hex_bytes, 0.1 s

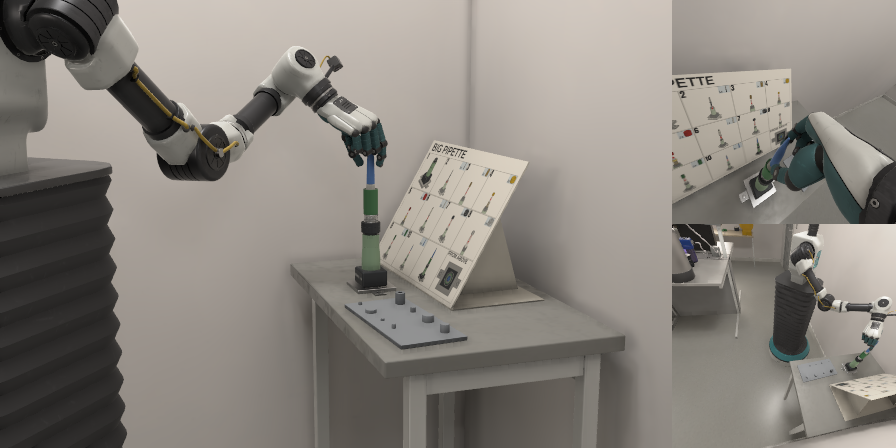R 61 211 1682, 23 94 25, 82 -4 -57, 16, tips 15 25 124, 15 69 126, 7 43 71, -10 41 62, -22 40 56. Base. Camera 468, 0 20 98, 100 1 0

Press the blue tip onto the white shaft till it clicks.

7B77F678C800800800D558008008008008008008017FE811801801812800800800800800800
